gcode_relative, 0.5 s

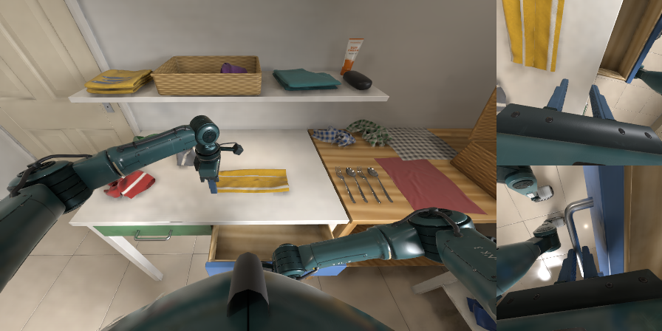R 264 -96 749, 1 0 -100, 100 1 1, 12. L 500 111 956, 0 0 -100, -100 -2 0, 40. Base. Head 0 43. Camera 112 0 1404, 73 0 -68, 0 -100 0

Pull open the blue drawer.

T1 G91 G1 X-36.4 Y-0.3 Z0.7 A-0.3 B3.0 C0.0 S9.0
